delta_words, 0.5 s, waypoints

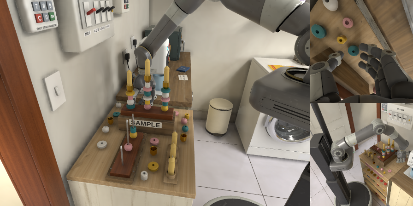R -53 516 918, -4 100 -3, 75 5 66, 48, tips 0 -65 176, 30 2 172, 0 6 175, -30 2 172. Base. Camera 564, 1 48 87, 100 -2 0

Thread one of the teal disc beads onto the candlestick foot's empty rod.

R down 29 near 1 open 1t500500500i500500500m500501500r500500500 B500500500
